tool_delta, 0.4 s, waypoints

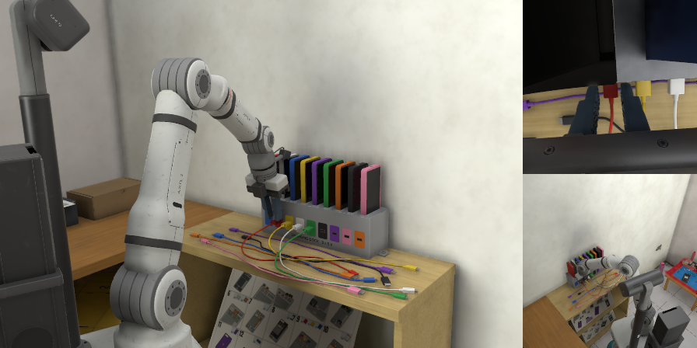R 18 463 1417, 16 97 20, 77 1 -64, 22. Camera 532, -1 24 97, 100 4 0

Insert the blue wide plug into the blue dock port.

R490489485508498471500
